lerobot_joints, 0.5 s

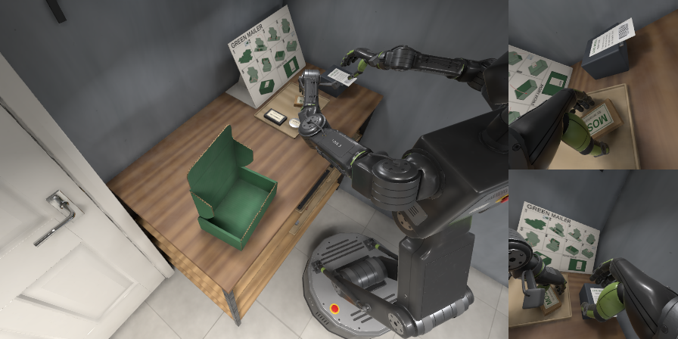R joints 77 37 -77 102 31 -59 78, 617 -74 1066, 35 28 -89, 93 -1 37, 45, tips 15 17 124, 21 76 125, 4 77 125, -12 77 122, -27 79 109. L joints 67 5 -61 40 57 -51 -5, 684 36 889, 1 2 -100, -84 55 0, 80, tips 15 1 124, 21 -94 125, 4 -95 125, -12 -94 122, -27 -93 108. Torso joints 465. Base. Camera -158 641 1770, 53 -22 -82, -37 -93 0
{"right_j1.pos": 77.0, "right_j2.pos": 36.8, "right_j3.pos": -77.1, "right_j4.pos": 101.8, "right_j5.pos": 31.1, "right_j6.pos": -59.1, "right_j7.pos": 77.9, "right_grip.pos": 47, "right_thumb_x.pos": 15.2, "right_thumb_y.pos": 16.7, "right_thumb_z.pos": 124.3, "right_index_x.pos": 20.6, "right_index_y.pos": 76.4, "right_index_z.pos": 125.3, "right_middle_x.pos": 4.1, "right_middle_y.pos": 77.2, "right_middle_z.pos": 125.0, "right_ring_x.pos": -12.3, "right_ring_y.pos": 77.2, "right_ring_z.pos": 121.9, "right_little_x.pos": -27.4, "right_little_y.pos": 79.2, "right_little_z.pos": 109.1, "left_j1.pos": 66.9, "left_j2.pos": 5.3, "left_j3.pos": -60.7, "left_j4.pos": 39.9, "left_j5.pos": 57.1, "left_j6.pos": -51.2, "left_j7.pos": -5.1, "left_grip.pos": 84, "left_thumb_x.pos": 14.8, "left_thumb_y.pos": 0.9, "left_thumb_z.pos": 124.4, "left_index_x.pos": 21.1, "left_index_y.pos": -94.2, "left_index_z.pos": 125.5, "left_middle_x.pos": 3.9, "left_middle_y.pos": -94.7, "left_middle_z.pos": 125.3, "left_ring_x.pos": -12.3, "left_ring_y.pos": -94.5, "left_ring_z.pos": 121.7, "left_little_x.pos": -27.3, "left_little_y.pos": -92.9, "left_little_z.pos": 107.8, "t1.pos": 465.2, "forward.pos": 0.0, "left.pos": 0.0, "turn_left.pos": 0.0}

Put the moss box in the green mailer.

{"right_j1.pos": 77.0, "right_j2.pos": 36.8, "right_j3.pos": -77.1, "right_j4.pos": 101.8, "right_j5.pos": 31.1, "right_j6.pos": -59.1, "right_j7.pos": 77.9, "right_grip.pos": 47, "right_thumb_x.pos": 15.3, "right_thumb_y.pos": 16.6, "right_thumb_z.pos": 123.8, "right_index_x.pos": 20.6, "right_index_y.pos": 76.5, "right_index_z.pos": 125.3, "right_middle_x.pos": 4.1, "right_middle_y.pos": 77.3, "right_middle_z.pos": 125.0, "right_ring_x.pos": -12.3, "right_ring_y.pos": 77.1, "right_ring_z.pos": 121.8, "right_little_x.pos": -27.4, "right_little_y.pos": 79.3, "right_little_z.pos": 109.1, "left_j1.pos": 66.3, "left_j2.pos": 4.7, "left_j3.pos": -60.6, "left_j4.pos": 38.6, "left_j5.pos": 57.1, "left_j6.pos": -50.1, "left_j7.pos": -5.9, "left_grip.pos": 61, "left_thumb_x.pos": 14.8, "left_thumb_y.pos": -11.1, "left_thumb_z.pos": 124.4, "left_index_x.pos": 21.1, "left_index_y.pos": -82.7, "left_index_z.pos": 125.5, "left_middle_x.pos": 3.9, "left_middle_y.pos": -82.6, "left_middle_z.pos": 125.3, "left_ring_x.pos": -12.2, "left_ring_y.pos": -83.5, "left_ring_z.pos": 121.7, "left_little_x.pos": -27.3, "left_little_y.pos": -79.9, "left_little_z.pos": 108.8, "t1.pos": 465.2, "forward.pos": -0.1, "left.pos": -0.1, "turn_left.pos": 0.0}
